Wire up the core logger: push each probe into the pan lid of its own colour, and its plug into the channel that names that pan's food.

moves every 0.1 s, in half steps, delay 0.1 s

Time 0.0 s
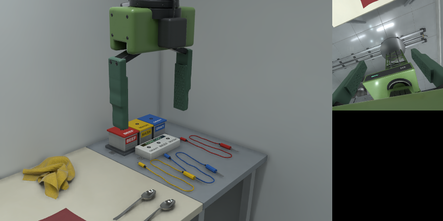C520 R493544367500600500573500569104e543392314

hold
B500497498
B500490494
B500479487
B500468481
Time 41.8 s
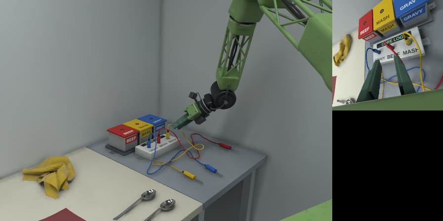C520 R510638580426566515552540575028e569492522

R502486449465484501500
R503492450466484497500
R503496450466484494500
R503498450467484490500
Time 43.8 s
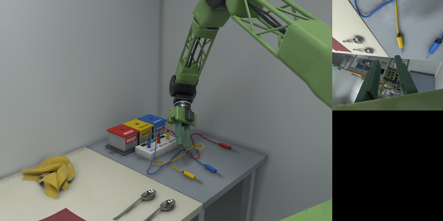C520 R519641538503575435572544554034e545499518

R510512479500488463500
R511512481502488464500
R510512482504488464500
R510512485506488466503
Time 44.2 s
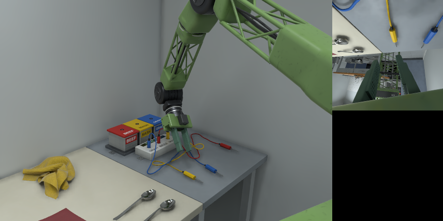C520 R521644534528572437576523561036e535504515

R510512485506488466500
R509508487506490471500
R505506491504492480500
R504504495502496489500
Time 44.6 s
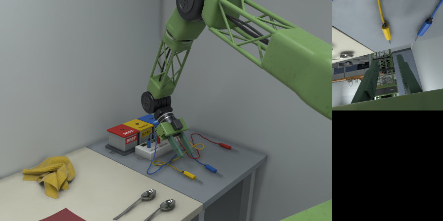C520 R523646531550565443574502567039e524509511

hold
R500500500501500498500
hold
hold
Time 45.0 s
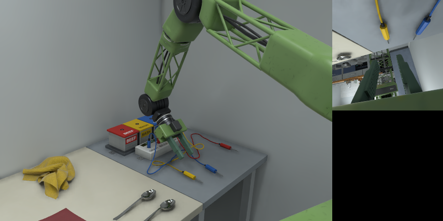C520 R523646531552565444573500568039e523509511

R507522495500500500495
R516546490500500500488
R522568490
R522574490500502500487
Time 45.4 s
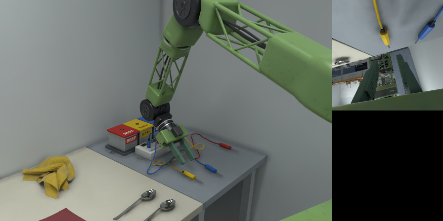C520 R525653529552564444574500568039e523513512

R515564492
R505546497
R501524498
hold
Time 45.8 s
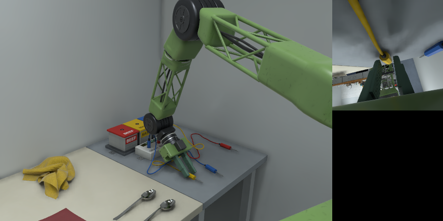C520 R528665528552564443574500567026e523523515

hold
R500500500500500500474
hold
hold
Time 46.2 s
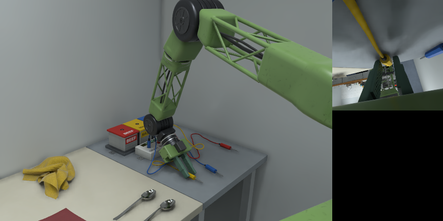C520 R528666528552564443574500567020e523523516

hold
hold
hold
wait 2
R499480504501502508500
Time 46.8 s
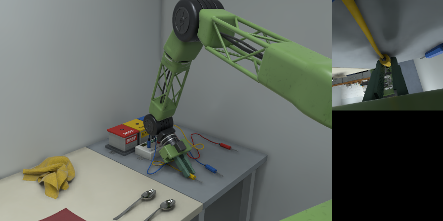C520 R528666528552564443574500567015e523524516

R497456510501506517500
R495430515502510525500
R493416518502510531500
R492406519505510534500
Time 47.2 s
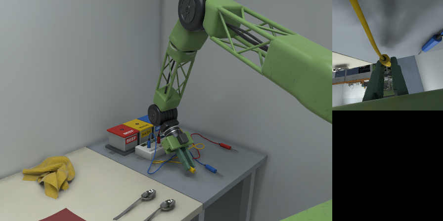C520 R527655530539571442577510564015e531507515

R492400519507512535500
R494400519510512535500
R494398519513510534500
R493396518513510534500
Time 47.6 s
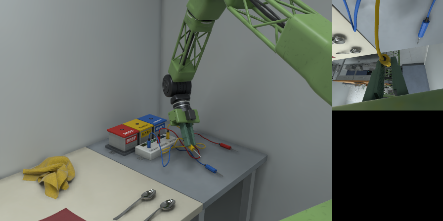C520 R526637534518581444577524559015e541489511

R492398519514510533500
R492406525517508533500
R487414531520506533500
R480426541522506530500
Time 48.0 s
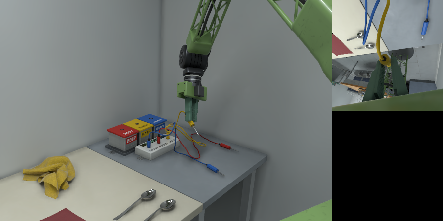C520 R524615538494588453573536558015e554467503

R475436550523506528500
R469450561525506529500
R463462571526506528500
R456474579529504525500
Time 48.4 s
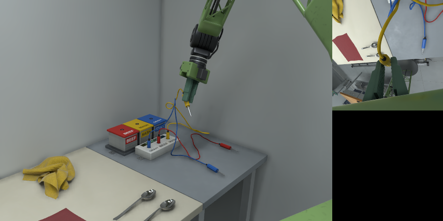C520 R519601549473591469567541561015e562456497

R452478583530504523500
R452480583529504522500
R452482583530504520500
R450484583530502518500
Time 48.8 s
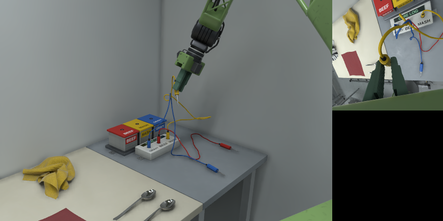C520 R509595566456589488562539568015e563456497

R448486582529502515500
R445494582531504513500
R442502580531504510500
R439508577529504509500
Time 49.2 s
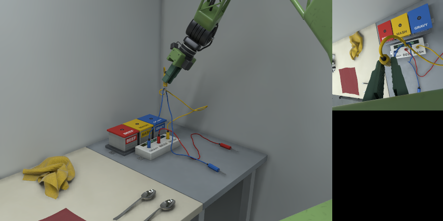C520 R498592584446584508559531574015e561459500

R435518573528504508500
R433532566525504505500
R431544559524504502500
R433556551521504500500
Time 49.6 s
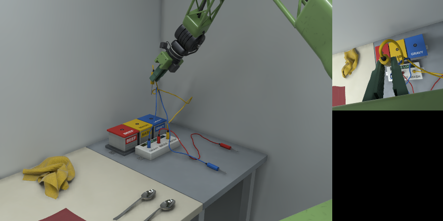C520 R483597601442577527560518578015e551472505

R441566541518504497500
R457574529514504496500
R472580518510506495500
R485584505507506492500
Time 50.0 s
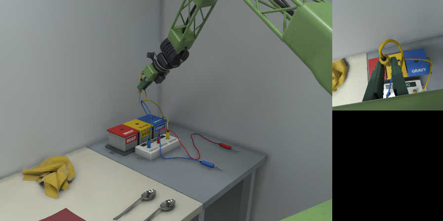C520 R473611609445575538563507578015e542485509

R490582499505504491500
R494566498504504493500
R498550499502504494500
R498524499
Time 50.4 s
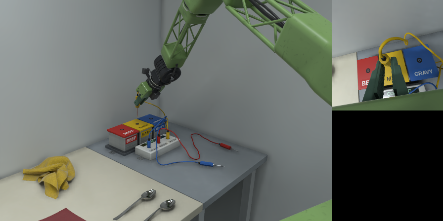C520 R471625609450576541565501576015e538493511

hold
hold
R500500500
hold
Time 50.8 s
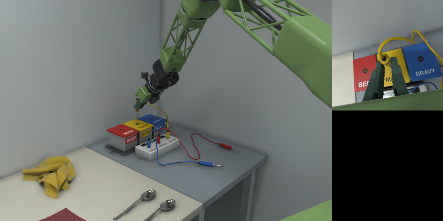C520 R471628609452577542566500575015e537495512

hold
hold
hold
hold
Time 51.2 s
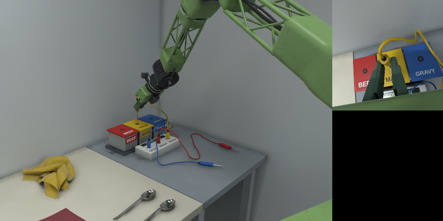C520 R471628609452577542566500575015e537495512

hold
hold
R500512500
R499522502
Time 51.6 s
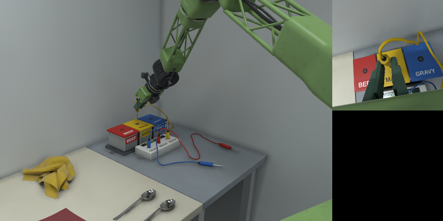C520 R471628609452577542566500575015e537495512

R499526502
R500520500
hold
R500506500
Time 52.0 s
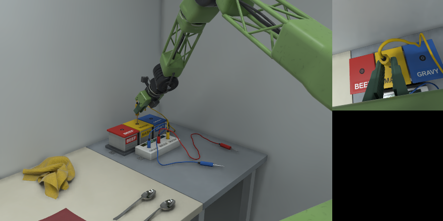C520 R471633609452576543566500575015e536498513

hold
hold
R500512500
R500522500
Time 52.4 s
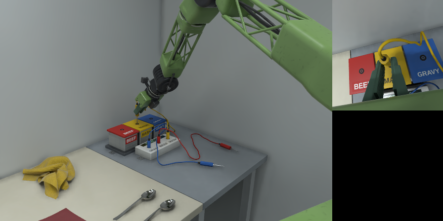C520 R471634609452577542566500575015e536499513

R500530500
R500528500
R500530500
R500532500
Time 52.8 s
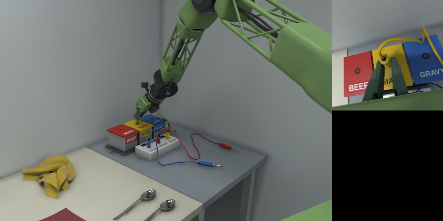C520 R471639609451576542566500575015e535502515

R499538502
R497536500
R496526502
R499524502
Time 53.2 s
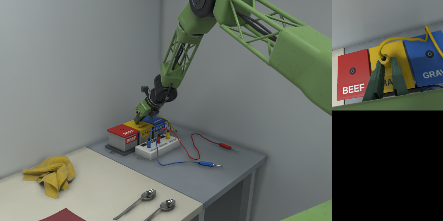C520 R471643609451576543566500575015e535507516

hold
hold
R497512500
R498500499
